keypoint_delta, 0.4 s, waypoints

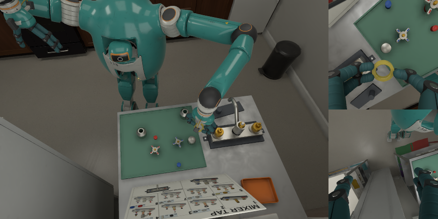R -484 489 572, 0 100 0, 99 0 -13, 126, tips 0 -75 146, 12 74 147, -12 74 147. L 145 755 347, 0 100 0, -86 0 51, 35, tips 0 27 129, 12 -25 130, -12 -24 130. Base. Camera 877, -1 86 50, 100 1 0

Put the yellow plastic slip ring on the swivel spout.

R500500500500500500500500500 L643472512511500484494500517t500495499i500505499m500503499 B500500500
